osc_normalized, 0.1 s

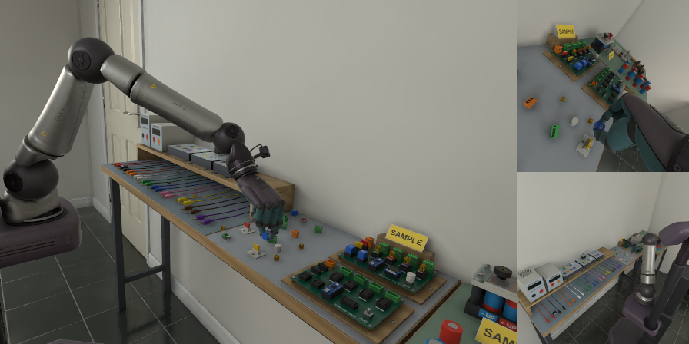R 444 -481 63, 0 -4 -100, 13 -99 4, 1, tips 16 36 124, 16 60 125, 7 45 62, -10 43 56, -22 42 51. Base. Camera -25 -961 375, 65 72 -24, 75 -66 6

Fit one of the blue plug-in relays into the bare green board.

[-0.013, -0.147, 0.003, -0.002, 0.001, -0.039, 1.00, 0.000, 0.000, 0.000, 0.000, 0.000, 0.000, 0.000, 0.000, 0.000, 0.000, 0.000, 0.000, 0.000, 0.000, 0.000, 0.000, 0.000, 0.000]
